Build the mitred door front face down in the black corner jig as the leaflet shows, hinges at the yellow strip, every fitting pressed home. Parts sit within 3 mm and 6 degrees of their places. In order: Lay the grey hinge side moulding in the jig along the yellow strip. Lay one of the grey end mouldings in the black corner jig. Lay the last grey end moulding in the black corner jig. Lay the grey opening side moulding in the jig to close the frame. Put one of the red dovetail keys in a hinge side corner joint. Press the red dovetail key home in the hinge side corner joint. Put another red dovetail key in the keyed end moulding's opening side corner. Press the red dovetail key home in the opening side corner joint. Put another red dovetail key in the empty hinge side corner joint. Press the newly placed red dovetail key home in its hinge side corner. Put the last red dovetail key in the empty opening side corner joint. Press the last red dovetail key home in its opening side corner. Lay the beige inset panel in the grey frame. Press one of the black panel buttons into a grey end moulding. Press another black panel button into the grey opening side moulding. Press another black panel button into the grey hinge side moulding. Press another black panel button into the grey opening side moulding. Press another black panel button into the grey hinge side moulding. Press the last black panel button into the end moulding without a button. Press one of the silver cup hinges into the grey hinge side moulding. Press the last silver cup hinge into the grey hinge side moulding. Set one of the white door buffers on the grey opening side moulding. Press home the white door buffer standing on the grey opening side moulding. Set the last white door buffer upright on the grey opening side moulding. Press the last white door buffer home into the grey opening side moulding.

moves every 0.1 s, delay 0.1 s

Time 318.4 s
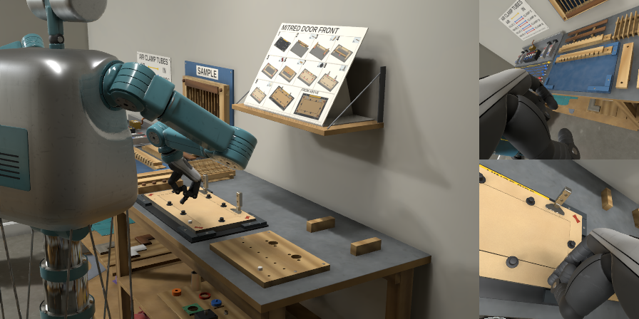C514 R455639689473596502596527510000t521544581i517548624m506543574e495587635 L346579768500600500482500402021t516478606i517428608m507456574e274554724

R485485518507493510500e489516495
R488483519508493510500e487518494
R491481518508493509500e485519493
R495480517509493508500e484519491
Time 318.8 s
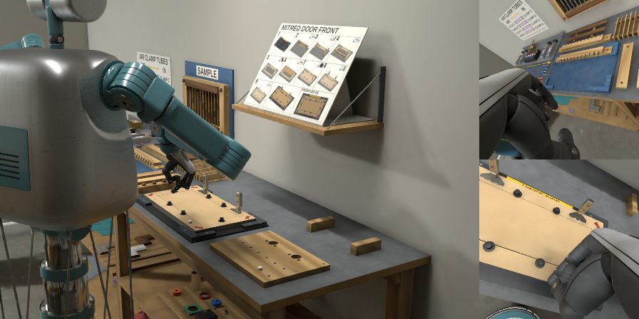C514 R448633697460591507590538522000t521544581i517548624m506543574e490594633 L346579768500600500482500402021t516478606i517428608m507456574e274554724

R500480515509494508500e483519489
R507481513510496508500e481519487
R514482510510497506500e480519484
R521485506510498504500e479519483
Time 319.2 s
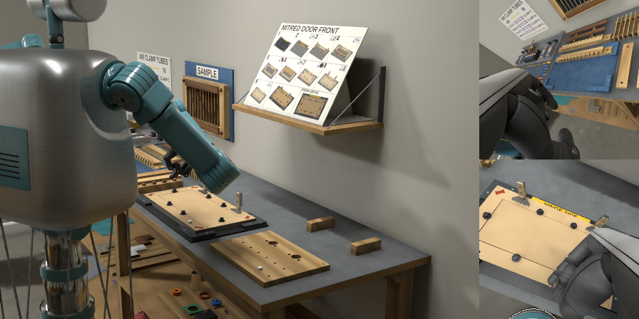C514 R448624704448584514582545535000t521544581i517548624m506543574e483602629 L346579768500600500482500402021t516478606i517428608m507456574e274554723

R527488500510500503500e478519481
R534492494509502502500e477518479
R539496488507503500500e475516478
R543501481506504498500e474514476
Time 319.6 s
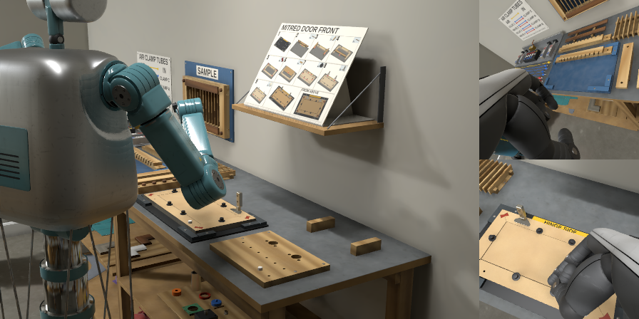C514 R459618705444579525579544542000t521544581i517548624m506543574e474610621 L346579768500600500482500402021t516478606i517428608m507456574e274554724

R546506473504505496500e474512474
R547511464502507494500e474511473
R547514456500508493500e473509473
R545516449497508493500e473506473
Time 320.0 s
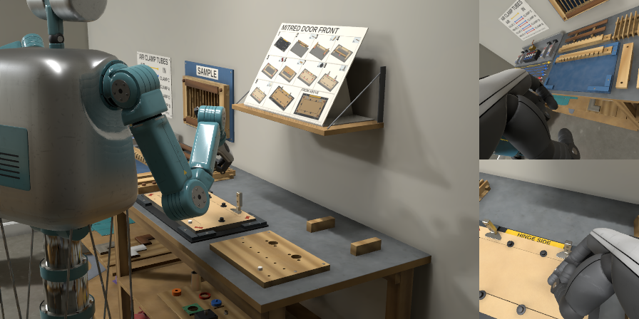C514 R478620694449579534584537539000t521544581i517548624m506543574e463615611 L346579768500600500482500402021t516478606i517428608m507456574e274554723

R542517442495508492500e474503474
R538518437493508492500e475502473
R533517433491507492500e476500474
R528515431489507492500e476497476
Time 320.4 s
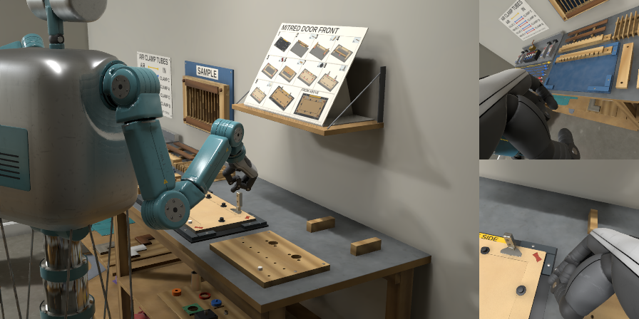C514 R496628671462586534591530527000t521544581i517548624m506543574e452617599 L346579768500600500482500402021t516478606i517428608m507456574e274554724

R522512430488507493500e477496477
R517509431488506493500e479495479
R513507434488505494500e480495480
R509504438488504495500e482494482
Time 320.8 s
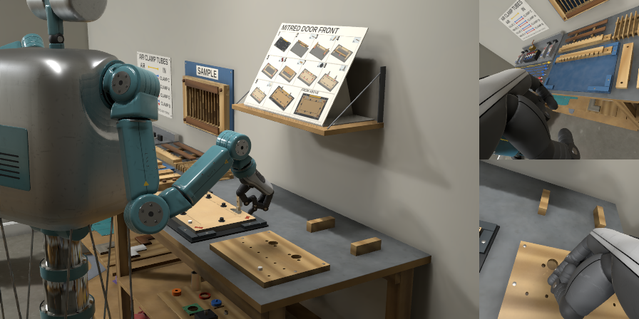C514 R507633641474594523596524514000t521544581i517548624m506543574e442615589 L346579768500600500482500402021t516478606i517428608m507456574e274554723

R505502443488504496500e485494485
R503500450489503497500e487494487
R501499458490503497500e489495489
R500498467492502498500e491495491
